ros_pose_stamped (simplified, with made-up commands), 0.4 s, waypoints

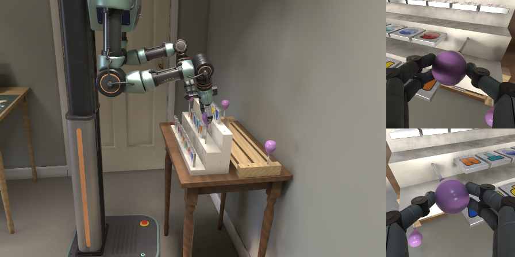R 406 -164 224, 20 36 -91, -11 93 34, 36, tips 0 -27 145, 12 26 146, -12 26 146. L 369 169 222, 21 -31 -93, -11 93 -34, 36, tips 0 27 145, 12 -27 147, -12 -26 146. Base. Camera 195 -1319 630, 12 92 -37, 99 -11 6
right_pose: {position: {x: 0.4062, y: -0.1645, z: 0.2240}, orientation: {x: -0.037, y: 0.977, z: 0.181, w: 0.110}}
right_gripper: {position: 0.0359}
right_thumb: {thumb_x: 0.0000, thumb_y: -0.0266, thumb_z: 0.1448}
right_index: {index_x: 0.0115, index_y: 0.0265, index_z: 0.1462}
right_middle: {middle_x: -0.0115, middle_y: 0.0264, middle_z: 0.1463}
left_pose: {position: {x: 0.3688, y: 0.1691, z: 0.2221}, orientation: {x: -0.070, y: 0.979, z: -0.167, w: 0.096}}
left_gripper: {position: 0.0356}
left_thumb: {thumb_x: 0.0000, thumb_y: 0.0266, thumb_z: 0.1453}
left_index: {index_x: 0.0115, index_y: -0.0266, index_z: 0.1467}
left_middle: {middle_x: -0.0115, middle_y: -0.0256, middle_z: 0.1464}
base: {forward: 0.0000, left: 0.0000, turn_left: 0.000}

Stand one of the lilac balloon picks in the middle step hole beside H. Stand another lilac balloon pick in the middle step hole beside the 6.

right_pose: {position: {x: 0.4069, y: -0.1661, z: 0.2080}, orientation: {x: -0.036, y: 0.976, z: 0.186, w: 0.106}}
right_gripper: {position: 0.0212}
right_thumb: {thumb_x: 0.0000, thumb_y: -0.0126, thumb_z: 0.1408}
right_index: {index_x: 0.0115, index_y: 0.0144, index_z: 0.1432}
right_middle: {middle_x: -0.0115, middle_y: 0.0143, middle_z: 0.1433}
left_pose: {position: {x: 0.3691, y: 0.1702, z: 0.2074}, orientation: {x: -0.075, y: 0.978, z: -0.170, w: 0.095}}
left_gripper: {position: 0.0211}
left_thumb: {thumb_x: 0.0000, thumb_y: 0.0116, thumb_z: 0.1403}
left_index: {index_x: 0.0115, index_y: -0.0136, index_z: 0.1427}
left_middle: {middle_x: -0.0115, middle_y: -0.0147, middle_z: 0.1434}
